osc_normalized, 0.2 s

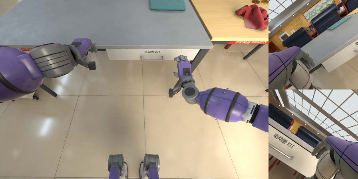R 612 -245 714, 75 -1 -66, 66 -1 75, 63, tips 14 8 124, 21 85 126, 3 85 125, -13 84 121. L 534 180 852, 34 -1 -94, -94 0 -34, 61, tips 14 -9 124, 21 -84 126, 4 -85 125, -13 -85 121. Base. Head 0 60. Camera 180 0 1191, 50 0 -87, 0 -100 0

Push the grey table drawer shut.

[-0.137, 0.006, 0.083, -0.001, 0.107, -0.003, -0.29, 0.000, 0.000, 0.000, 0.000, 0.000, 0.000, 0.000, 0.000, 0.000, 0.000, 0.000, 0.000, 0.000, 0.000, 0.000, 0.000, 0.000, 0.000, -0.27, 0.000, 0.000, 0.000, 0.000, 0.000, 0.000, 0.000, 0.000, 0.000, 0.000, 0.000, 0.000, 0.000, 0.000, 0.000, 0.000, 0.000]
